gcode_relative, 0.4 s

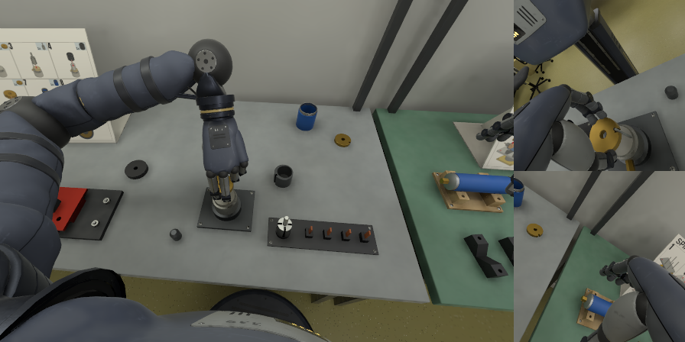R 437 -340 220, 0 0 -100, 100 0 0, 96, tips 15 -12 123, 21 106 124, 4 106 125, -13 107 122, -28 104 102. L 348 139 126, 0 0 -100, 93 38 0, 42, tips 15 -18 124, 24 -74 125, 7 -75 125, -10 -43 56, -22 -42 51. Base. Head 12 55. Camera 121 15 522, 56 12 -82, 21 -98 0

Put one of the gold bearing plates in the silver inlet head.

T2 G91 G1 X-0.4 Y0.4 Z-30.9 A0.0 B0.0 C0.0 S27.7
